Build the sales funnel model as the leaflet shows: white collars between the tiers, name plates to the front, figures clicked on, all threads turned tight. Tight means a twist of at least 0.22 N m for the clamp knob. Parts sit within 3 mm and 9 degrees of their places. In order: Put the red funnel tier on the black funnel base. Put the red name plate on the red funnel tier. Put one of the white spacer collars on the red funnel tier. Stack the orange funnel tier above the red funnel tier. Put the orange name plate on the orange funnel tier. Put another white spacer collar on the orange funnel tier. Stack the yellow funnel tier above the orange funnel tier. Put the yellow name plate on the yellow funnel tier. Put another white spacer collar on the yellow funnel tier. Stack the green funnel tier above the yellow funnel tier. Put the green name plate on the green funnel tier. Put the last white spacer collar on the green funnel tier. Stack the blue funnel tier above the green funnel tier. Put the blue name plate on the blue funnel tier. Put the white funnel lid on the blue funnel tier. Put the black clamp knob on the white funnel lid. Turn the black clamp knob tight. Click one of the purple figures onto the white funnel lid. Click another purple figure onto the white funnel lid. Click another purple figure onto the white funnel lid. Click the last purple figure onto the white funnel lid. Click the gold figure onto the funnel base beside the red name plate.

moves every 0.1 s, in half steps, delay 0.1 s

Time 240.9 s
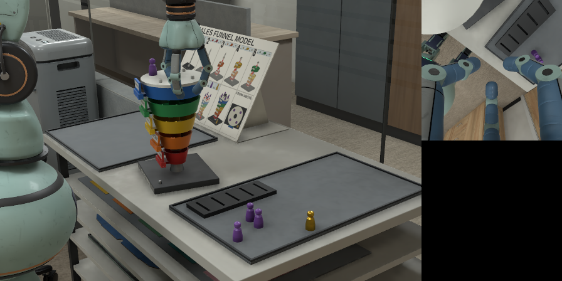C520 R488591565500600502568501427034t500475647i522513647m478512647e424476549

R566590442497520497500
R565590443499520499500
R565590443499520499500
R565590443499520499500
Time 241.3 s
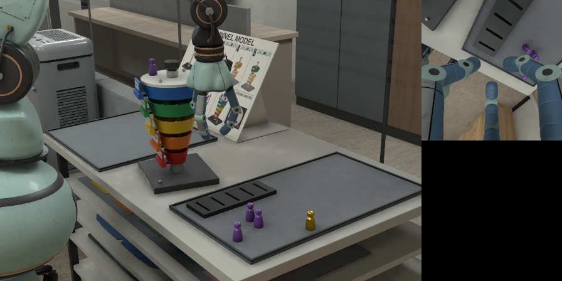C520 R502610552499600501556501417034t500475647i522513647m478512647e446485549

R562586443499520499500
R556578449497518497500
R544562462497514497500
R530544473499510499500
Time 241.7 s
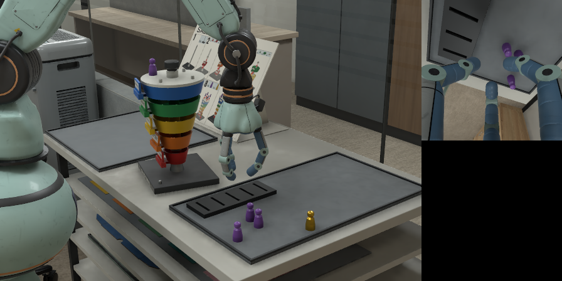C520 R515627541499600500544500410034t500475647i522513647m478513647e463497545

R515524484
hold
hold
hold
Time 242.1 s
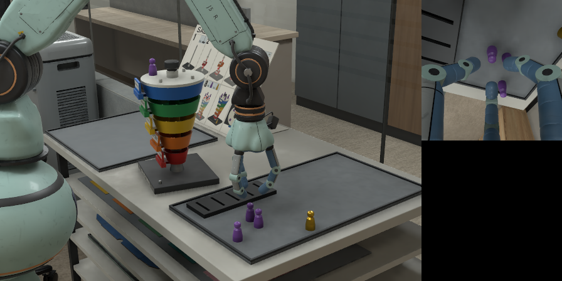C520 R518631538500600500541500409034t500475647i522513647m478512647e466499544

R500516503
R501532501
R501546501
R501552501501500499500
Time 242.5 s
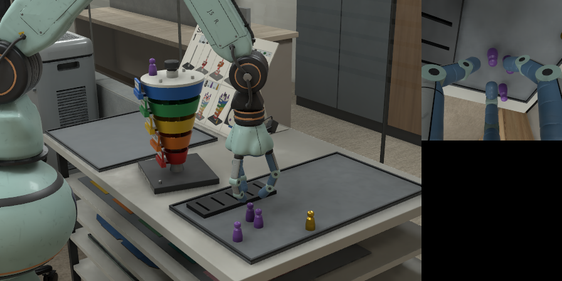C520 R518636539500600499541500409034t500475647i522513647m478512647e469503544

R500548500
R500534500
R500518500
hold
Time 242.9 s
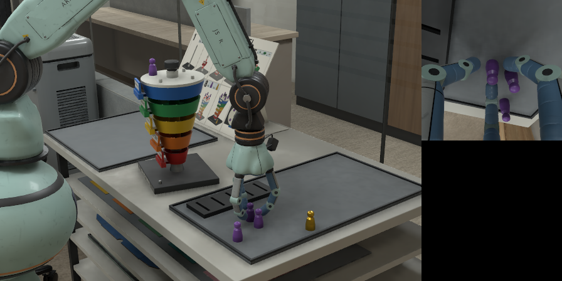C520 R518645539500600500541500409034t500475647i522513647m478512647e474508544

hold
Rt500505500i496498500m504498500
hold
Rt500505500i496498500m504497500
Rt500505500i496498500m504497500
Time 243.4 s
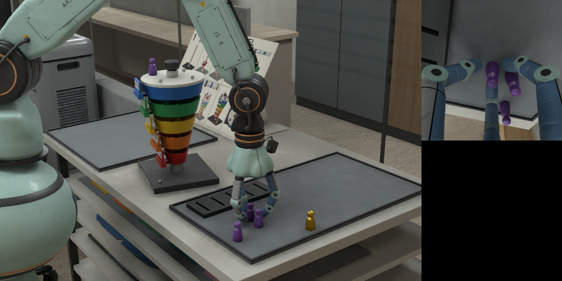C520 R518645539500600500541500409027t500479647i519511647m481511647e474508544

Rt500505500i496498500m504497500
Rt500505500i496498500m505498500
Rt500505500i496497500m505498500
Rt500505500i496497500m505498500
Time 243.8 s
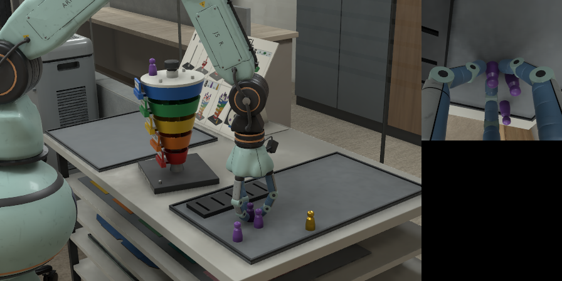C520 R518645539500600500541500409017t500485647i515509647m486508647e474508544

Rt500501500i498499500m501500500
Rt500511494i486492492m514492492
Rt500521487i474485481m526485480
Rt500528480i466480470m534480469
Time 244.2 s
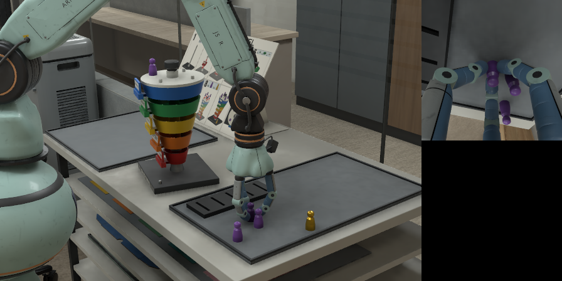C520 R518645539500600500541500409012t500487647i513508647m488507647e474508544

Rt500527482i467481472m533480471
Rm532481472
hold
hold
R500476500
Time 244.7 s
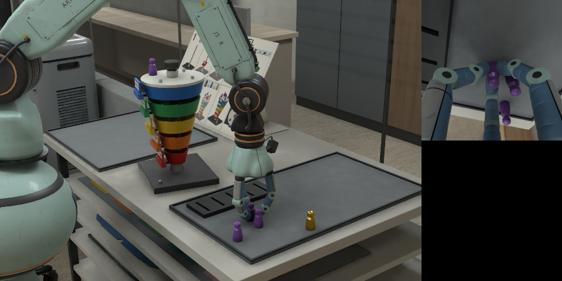C520 R518645539500600500541500409010t500489645i512508646m488507646e474508544

R500450503
R499424518500504500500
R496410538500508500500
R495408562500512500500
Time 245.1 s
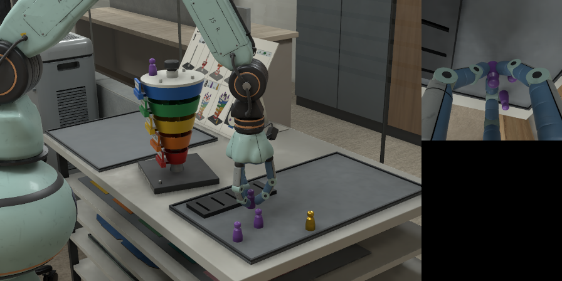C520 R518633541501600500539500408010t500489645i512508646m488507646e465498546

R492414579499516501500
R494416589499518501500
R492416591500516500500
R492416588500516500500
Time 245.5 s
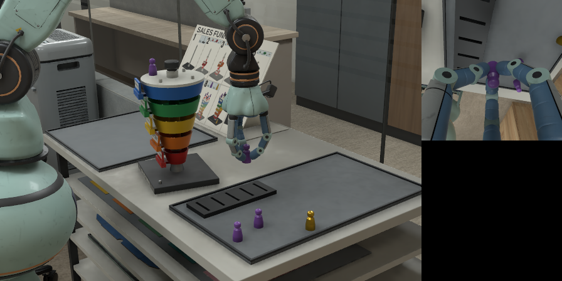C520 R516614559501600499528499404010t500489645i512508646m488507646e452489553

R492414588501518501500
R494416589501518501500
R494418589500518500500
R489416591500518500500
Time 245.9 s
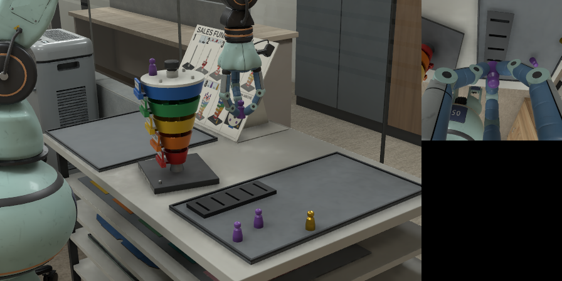C520 R515595578501600499516499401010t500489645i512508646m488507646e443485557

R484418591501518501500
R469428588501520501500
R453438588500522500500
R430456582500522500500
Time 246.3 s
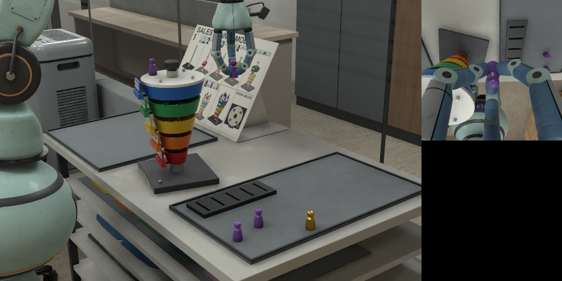C520 R509579597501600498501498400010t500489645i512508646m488507646e436482561

R413474571501522501500
R403494556501520501500
R403508542500518500500
R422514525499514501500
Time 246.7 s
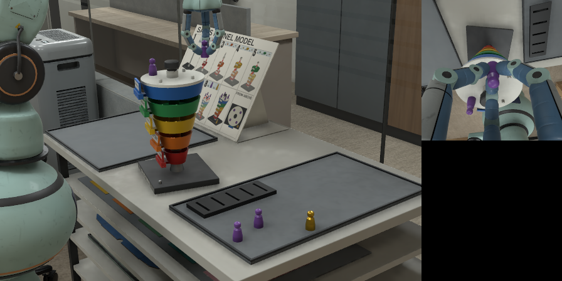C520 R490574611502600498486498401010t500489645i512508646m488507646e427479560

R446514515501510501500
R475508506
hold
R500500500
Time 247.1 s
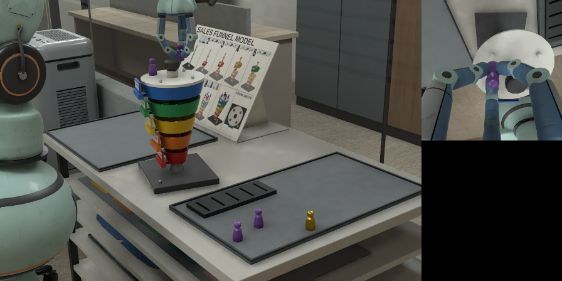C520 R480576614501600498480498402010t500489645i512508646m488507646e424478559

hold
R500502500
R507512501
R513522504501500501500
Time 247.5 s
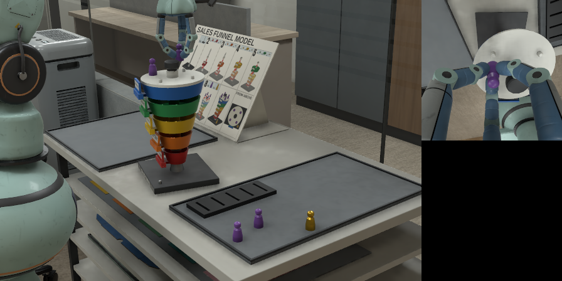C520 R481577614501600498480498402010t500489645i512508646m488507646e425478559

R513524504
R507520501
R503516500
R500514500
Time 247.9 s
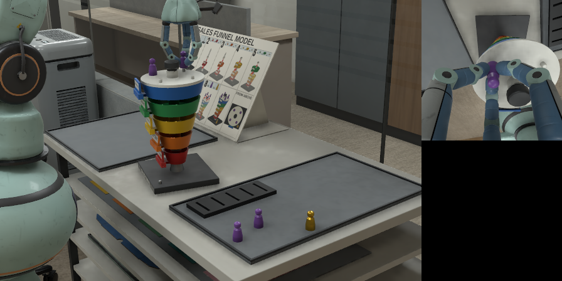C520 R483582615500600499480499402010t500489645i512508646m488507646e427479561

R500514500t500525483i467481471
R500514500
R500508500
hold
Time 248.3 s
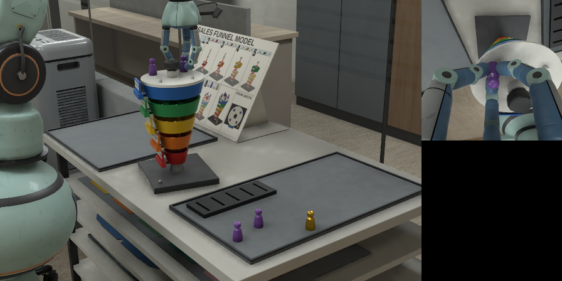C520 R482583615500600499480499402010t500489645i512508646m488507646e428479562

R500502503
R500498503
R501496501
R501494501
R500492503
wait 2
Rt500513493i482489488m519489488
Rt500501500i499500500m501500500
Rt500498500i502501500m498501500
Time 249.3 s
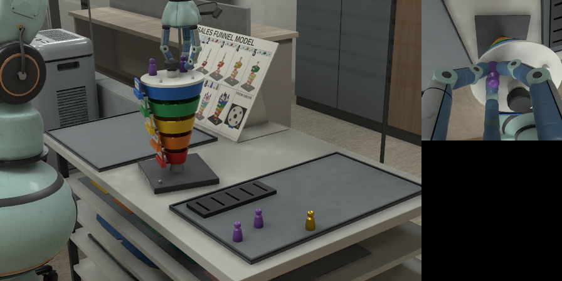C520 R482583615500600498480498402012t500488646i513508646m488508646e428479562

Rt500496500i503502500m497502500
R500498500t500488500i508504499m492504499
Ri510504500m491504500
Ri506503500m493503500
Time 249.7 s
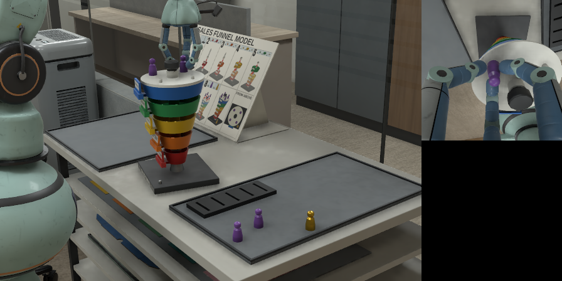C520 R482583615500600499480499402028t500478646i519512646m481511646e427479562

Rt500496500
hold
Ri500499500
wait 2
R500476500
R501450496
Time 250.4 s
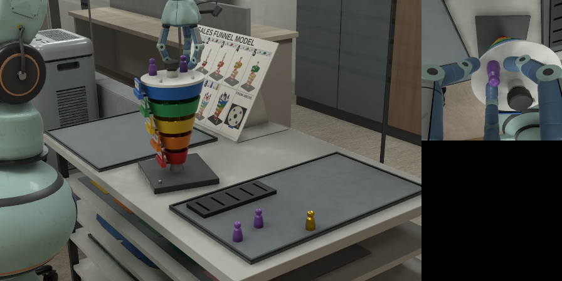C520 R482582615500600499480499402035t500475646i522512646m478513646e427479561

R513436473
R525438446500498500500
R539452418
R546474399499496501500
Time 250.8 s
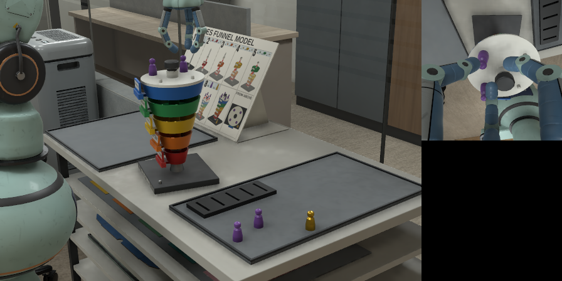C520 R486569607501600499481499402035t500474646i522512646m478513646e422476555

R549510396499496501500
R546544402
R542570409499496499500
R538582416499496499500
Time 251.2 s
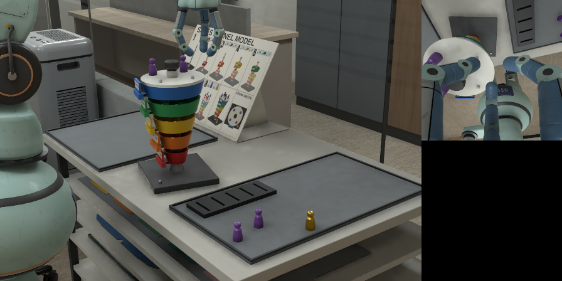C520 R496573585500600500483500402035t500475646i522512646m478513646e425477552

R538588419499496499500
R539588421
R538588422500498500500
R536590418500496500500
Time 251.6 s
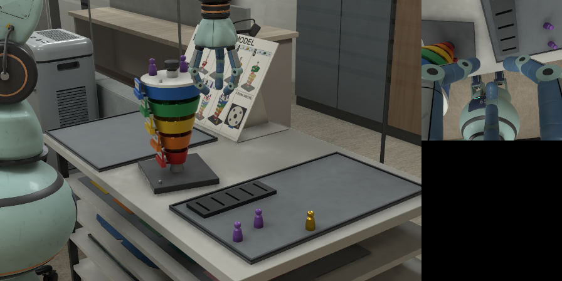C520 R505592568500600500485500401035t500475646i522512646m478513646e437481552

R536588418499496499500
R538588419
R539588421499496499500
R536588421
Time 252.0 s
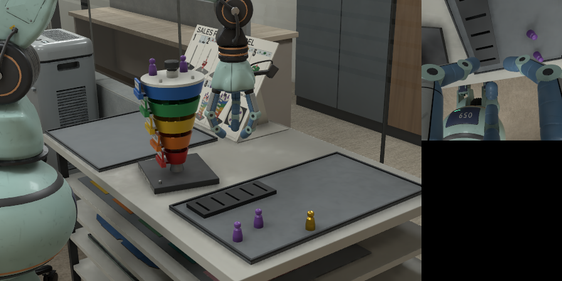C520 R513610551499600500487500401035t500475646i522512646m478513646e452489548

R533584423
R532576430500498497500
R526562445500496497500
R518542462
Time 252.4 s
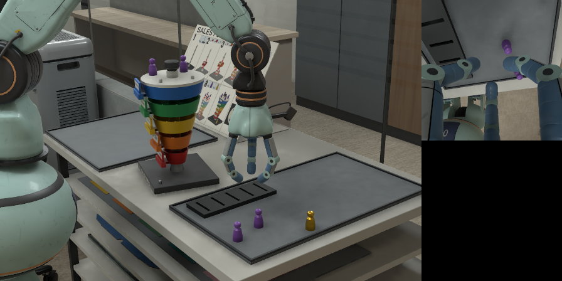C520 R520627535499600500489500401035t500475646i522512646m478513646e466499541

R508522483
hold
R500502500
hold
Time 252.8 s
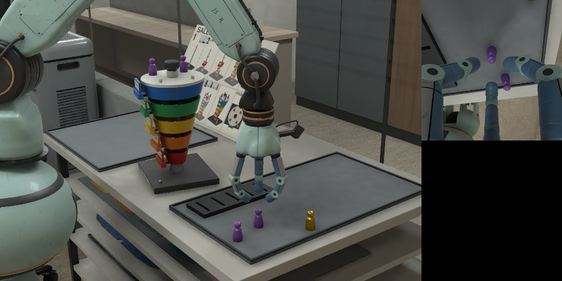C520 R522631531500600500490500400035t500475646i522512646m478513646e468501540

R500504500
R500516500
R501532501
R501544501
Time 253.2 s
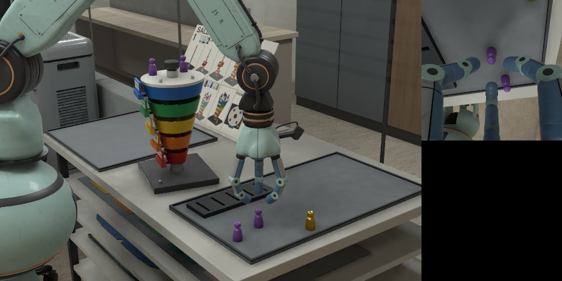C520 R522634531500600500490500400035t500475646i522512646m478513646e470503540

R501550501
R500546500
R500536500
R500520500
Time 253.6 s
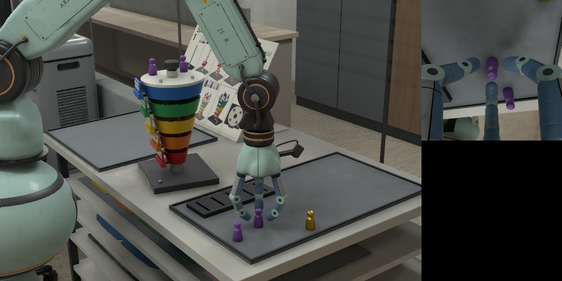C520 R522644531500600500490500400035t500475646i522512646m478513646e475509540

hold
hold
hold
Rt500504500i496498500m504498500
hold
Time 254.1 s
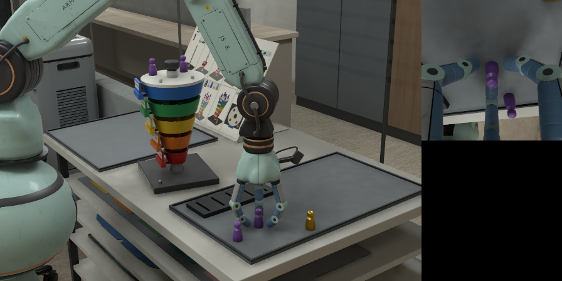C520 R522645531500600500490500400034t500475646i522512646m478513646e475509540

Rm504498500
Rt500504500i496498500m504498500
Ri496498500m504498500
Rt500504500m504498500
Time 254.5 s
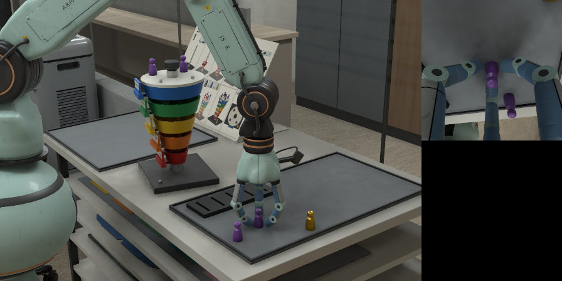C520 R522645531500600500490500400023t500480646i517510646m483510646e475509540

Rt500504500i496498500m504497500
Ri496498500m504497500
Rt500504500m504497500
Rt500504500i496498500m502499500
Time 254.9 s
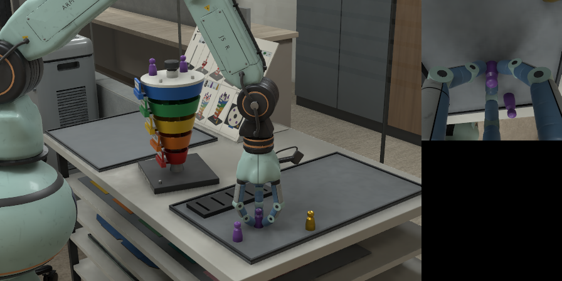C520 R522645531500600500490500400016t500484646i514508647m486508647e475509540

Rt500504498i493496496m507496496
Rt500514492i480489487m521488486
Rt500524484i469482474m531482474
Rt500526482i467482472m533481471
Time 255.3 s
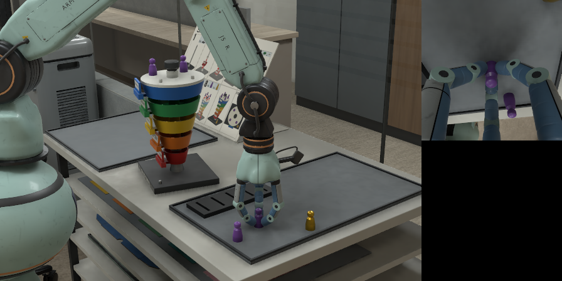C520 R522645531500600500490500400011t500486645i512506646m488507646e475509540

Rt500525483m532482472
Rt500525484i468482473
Rt500524485m532481473
hold
hold
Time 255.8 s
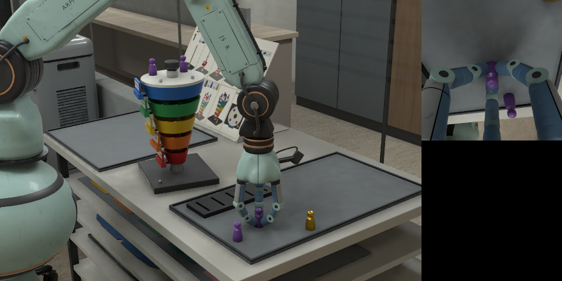C520 R522645531500600500490500400011t500487645i512507645m489507645e475509540

R500476500
R497448503
R487422513500498500500
R475408526499494501500
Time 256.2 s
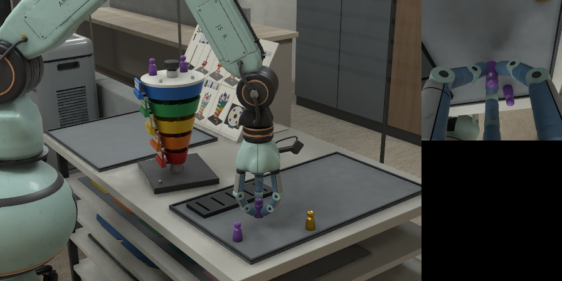C520 R521636533500600500491500400011t500487645i512507645m489507645e469503541

R462402541499490501500
R451408555500488500500
R444408563500488500500
R441410563499486501500
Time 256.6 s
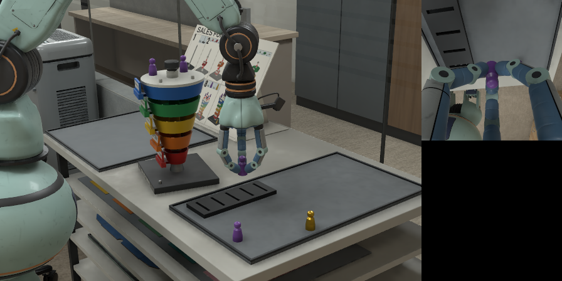C520 R511615543501600499499499400011t500487645i512507645m489507645e452488546

R442408561499486501500
R444408563501486501500
R444408563501486501500
R442410561500486503500
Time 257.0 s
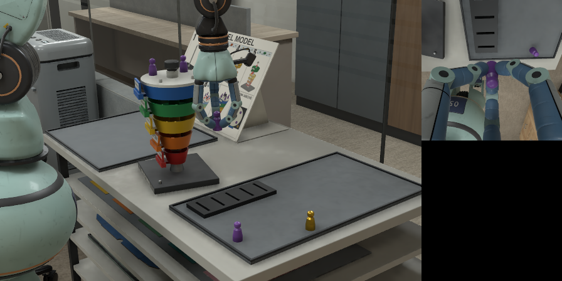C520 R499595556502600499510499400011t500487645i512507645m489507645e430478549

R444410563500486503500
R441412565500486503500
R434428573499486501500
R427446580499484501500
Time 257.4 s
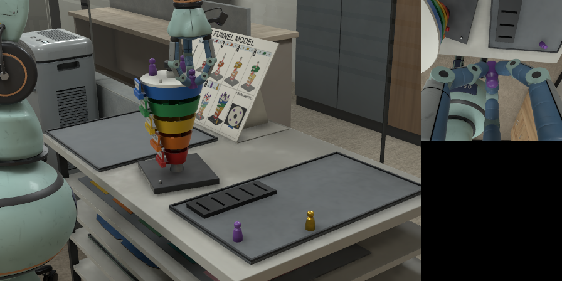C520 R485577571502600498520497402011t500487645i512506645m489507645e411474546

R427476580501484501500
R430502577501486501500
R445514561500490503500
R462518544500492503500i467483473m531480473
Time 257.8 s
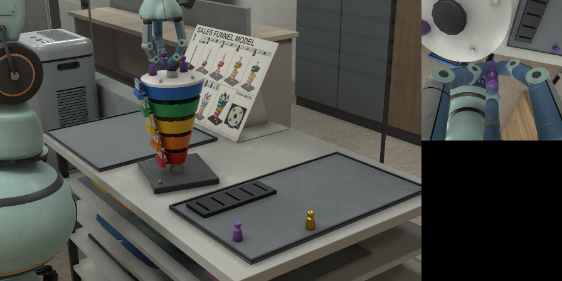C520 R471575586503600497530496405011t500487645i512506645m489507645e406473543

R480512523
hold
hold
hold
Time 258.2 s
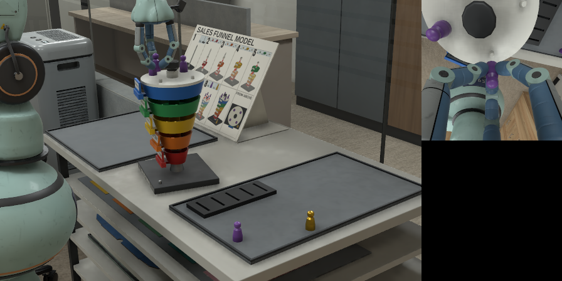C520 R468577589502600497531497405011t500487645i512507645m489507645e407473543

R506512506504500501500
R511524508
R510526507
R504522504501500501500
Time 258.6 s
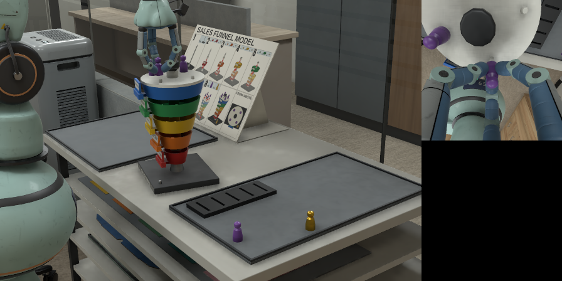C520 R470580590501600499531499405011t500487645i512507645m489507645e410473545

R501516501
R500514500
R500514500
R500512500
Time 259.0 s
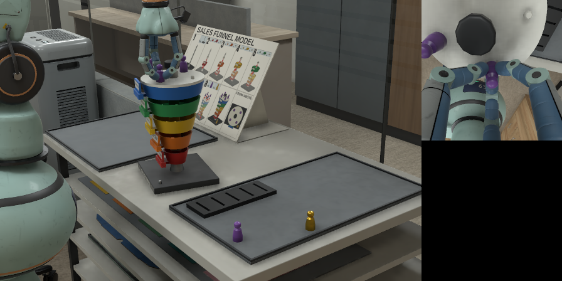C520 R470584590501600500531499405011t500487645i512507645m489507645e412474547

R500508500
hold
R500504500
R500500500
R500498500
R500496500
hold
R500496500
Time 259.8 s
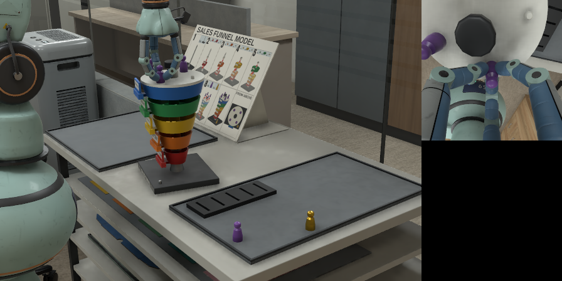C520 R470584590501600499531499405011t500487645i512507645m489507646e411474546

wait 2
Rt500513493i481491488m517489488
Rt500500499i499500500m501500500
Rt500498500i502501500m498501500
Rt500496500i503502500m497502500
Rt500491501i508505500m492505500
Rt500490501i509505500m491505500
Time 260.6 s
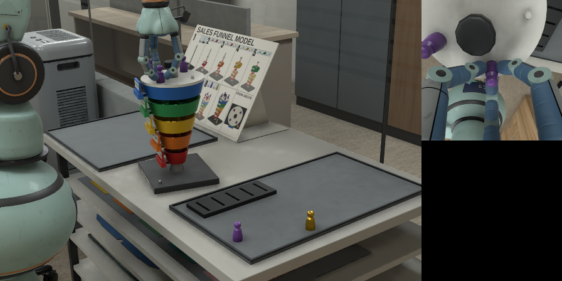C520 R470583590501600500531499405020t500482645i515509646m485509646e411474546

Rt500494501i507504500m493504500
Ri503502500
Rt500499500
Ri500500501m500500501
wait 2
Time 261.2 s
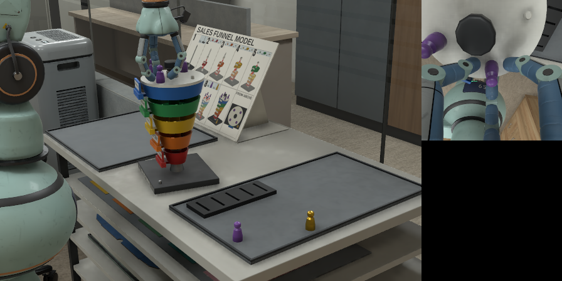C520 R470583590501600500531499405035t500474646i522513647m478513647e411474546

R500474500
R503448497
R514434472500492500500
R532436442500484500500
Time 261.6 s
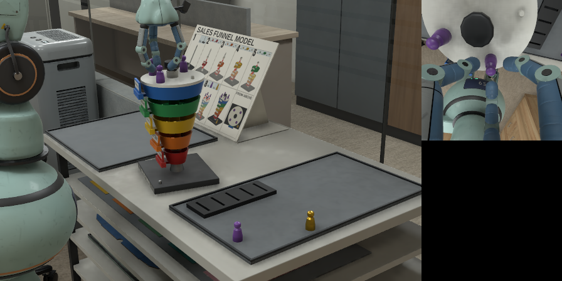C520 R472574588501600500534500406035t500474646i522513647m478513647e407473543

R548458415500476500500
R556488401499470501500
R556530401497468500500
R552568411497468500500
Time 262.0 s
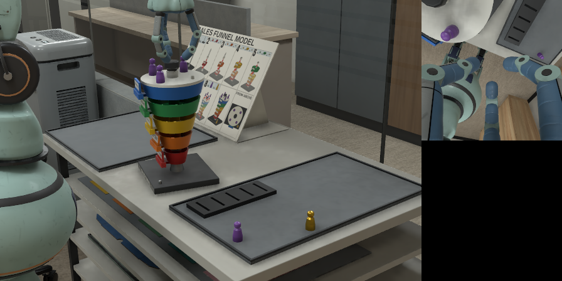C520 R482571568500600501552500414035t500474646i522513647m478513647e406473545

R546588416497470500500
R542594421499470499500
R542596423499470499500
R542596423499470499500
